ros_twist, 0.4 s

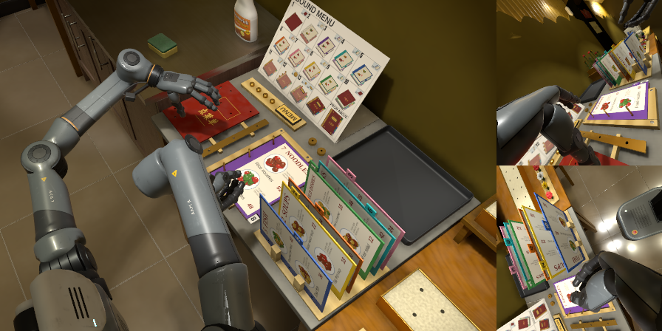R 474 179 255, 89 34 -29, -14 -41 -90, 8, tips 17 34 124, 25 59 125, 6 59 125, -14 59 121. L 535 530 145, 37 -32 -87, -65 58 -49, 96, tips 17 13 122, 29 -106 123, 6 -107 125, -18 -107 121. Base. Camera 222 -327 1042, 30 53 -79, 87 -49 -1

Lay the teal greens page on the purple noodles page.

right_twist: {linear: {x: 0.082, y: -0.106, z: 0.146}, angular: {x: -0.29, y: -0.34, z: 0.47}}
right_gripper: {position: 0.008}
right_thumb: {thumb_x: 0.000, thumb_y: 0.000, thumb_z: 0.000}
right_index: {index_x: 0.000, index_y: 0.000, index_z: 0.000}
right_middle: {middle_x: 0.000, middle_y: 0.000, middle_z: 0.000}
right_ring: {ring_x: 0.000, ring_y: 0.000, ring_z: 0.000}
left_twist: {linear: {x: 0.000, y: 0.000, z: 0.000}, angular: {x: 0.00, y: 0.00, z: 0.00}}
left_gripper: {position: 0.096}
left_thumb: {thumb_x: 0.000, thumb_y: 0.000, thumb_z: 0.000}
left_index: {index_x: 0.000, index_y: 0.000, index_z: 0.000}
left_middle: {middle_x: 0.000, middle_y: 0.000, middle_z: 0.000}
left_ring: {ring_x: 0.000, ring_y: 0.000, ring_z: 0.000}
cmd_vel: {linear: {x: 0.000, y: 0.000}, angular: {z: 0.000}}
